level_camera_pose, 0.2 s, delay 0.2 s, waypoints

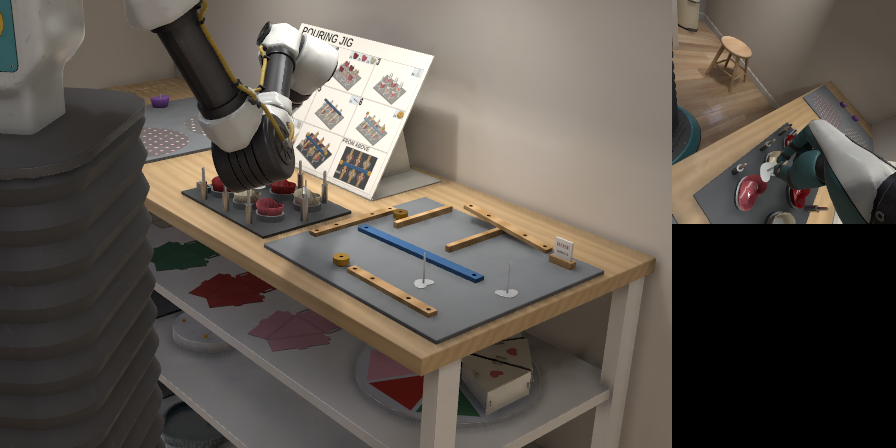R -137 537 1597, -3 100 1, -87 -3 49, 0, tips 15 39 125, 17 54 126, 7 44 71, -10 40 63, -21 40 57. Base. Camera 1447, 1 38 92, 100 -1 0
R466634649497600501413497549000t500500500i500500500m500500500r500500500l500500500 B500500500

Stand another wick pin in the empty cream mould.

R460639660497600502420496560000t500503499i500497499m500500501l501500500
